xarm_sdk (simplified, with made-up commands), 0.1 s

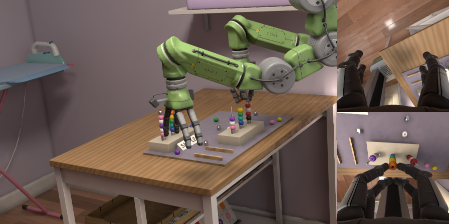R 408 -3 155, 0 -1 -100, 1 -100 1, 15, tips 19 -15 147, 18 16 146, -18 9 144, -18 -8 144. L 408 435 157, 0 0 -100, 84 -54 0, 126, tips 18 74 147, 18 -74 147, -18 -74 147, -18 74 147. Base. Camera -432 1773 676, 53 -80 -27, -85 -52 -11
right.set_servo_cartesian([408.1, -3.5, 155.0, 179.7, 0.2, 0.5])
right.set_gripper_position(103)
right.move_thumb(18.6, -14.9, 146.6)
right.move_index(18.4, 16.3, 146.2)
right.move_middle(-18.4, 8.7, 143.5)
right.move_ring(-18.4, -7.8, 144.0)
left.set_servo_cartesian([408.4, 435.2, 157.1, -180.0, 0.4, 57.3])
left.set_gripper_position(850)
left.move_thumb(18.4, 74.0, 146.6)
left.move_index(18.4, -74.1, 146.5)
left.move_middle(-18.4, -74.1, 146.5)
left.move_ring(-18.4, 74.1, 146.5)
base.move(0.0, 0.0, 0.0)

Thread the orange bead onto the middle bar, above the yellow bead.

right.set_servo_cartesian([408.1, -3.5, 141.4, 179.7, 0.1, 0.5])
right.set_gripper_position(3)
right.move_thumb(18.6, -9.8, 144.8)
right.move_index(18.4, 8.4, 143.7)
right.move_middle(-18.4, 8.4, 143.4)
right.move_ring(-18.4, -7.5, 143.8)
left.set_servo_cartesian([408.4, 435.2, 157.1, -180.1, 0.3, 57.3])
